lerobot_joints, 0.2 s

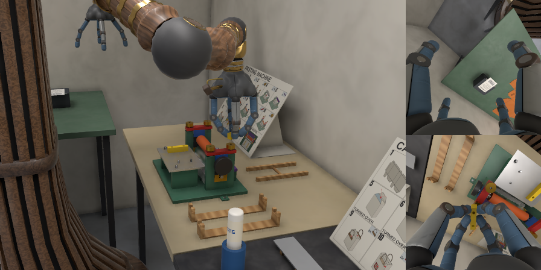R joints 73 69 -108 131 59 -93 -14, 492 -301 196, 5 -7 -100, 27 96 -5, 18, tips 0 -18 179, 20 2 178, 1 19 178, -19 -1 178. L joints 14 93 101 130 -86 -80 -54, 204 660 320, 0 0 -100, 0 -100 0, 195, tips 0 110 179, 110 0 179, 0 -110 179, -110 0 179. Torso joints 484. Base. Camera 51 -1338 605, 30 89 -35, 95 -31 2
{"right_j1.pos": 72.8, "right_j2.pos": 69.4, "right_j3.pos": -107.6, "right_j4.pos": 130.5, "right_j5.pos": 58.6, "right_j6.pos": -92.8, "right_j7.pos": -13.7, "right_grip.pos": 9, "right_thumb_x.pos": 0.0, "right_thumb_y.pos": -18.3, "right_thumb_z.pos": 178.6, "right_index_x.pos": 19.8, "right_index_y.pos": 2.0, "right_index_z.pos": 178.4, "right_middle_x.pos": 1.2, "right_middle_y.pos": 19.4, "right_middle_z.pos": 177.8, "right_ring_x.pos": -19.2, "right_ring_y.pos": -1.1, "right_ring_z.pos": 177.7, "left_j1.pos": 14.0, "left_j2.pos": 93.1, "left_j3.pos": 100.6, "left_j4.pos": 129.9, "left_j5.pos": -85.6, "left_j6.pos": -79.9, "left_j7.pos": -54.1, "left_grip.pos": 100, "left_thumb_x.pos": 0.0, "left_thumb_y.pos": 109.7, "left_thumb_z.pos": 178.9, "left_index_x.pos": 109.7, "left_index_y.pos": 0.0, "left_index_z.pos": 178.9, "left_middle_x.pos": 0.0, "left_middle_y.pos": -109.8, "left_middle_z.pos": 178.8, "left_ring_x.pos": -109.8, "left_ring_y.pos": 0.0, "left_ring_z.pos": 178.8, "t1.pos": 484.2, "forward.pos": 0.0, "left.pos": 0.0, "turn_left.pos": 0.0}

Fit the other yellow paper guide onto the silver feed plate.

{"right_j1.pos": 73.8, "right_j2.pos": 66.2, "right_j3.pos": -109.5, "right_j4.pos": 135.6, "right_j5.pos": 56.3, "right_j6.pos": -97.2, "right_j7.pos": -0.9, "right_grip.pos": 2, "right_thumb_x.pos": 0.0, "right_thumb_y.pos": -11.5, "right_thumb_z.pos": 175.3, "right_index_x.pos": 8.8, "right_index_y.pos": -3.2, "right_index_z.pos": 172.5, "right_middle_x.pos": -2.2, "right_middle_y.pos": 11.2, "right_middle_z.pos": 173.7, "right_ring_x.pos": -13.0, "right_ring_y.pos": 4.6, "right_ring_z.pos": 174.5, "left_j1.pos": 14.0, "left_j2.pos": 93.1, "left_j3.pos": 100.6, "left_j4.pos": 129.9, "left_j5.pos": -85.6, "left_j6.pos": -79.9, "left_j7.pos": -54.0, "left_grip.pos": 100, "left_thumb_x.pos": 0.0, "left_thumb_y.pos": 109.7, "left_thumb_z.pos": 178.9, "left_index_x.pos": 109.7, "left_index_y.pos": 0.0, "left_index_z.pos": 178.9, "left_middle_x.pos": 0.0, "left_middle_y.pos": -109.8, "left_middle_z.pos": 178.8, "left_ring_x.pos": -109.8, "left_ring_y.pos": 0.0, "left_ring_z.pos": 178.8, "t1.pos": 484.2, "forward.pos": -0.1, "left.pos": -0.1, "turn_left.pos": 0.0}
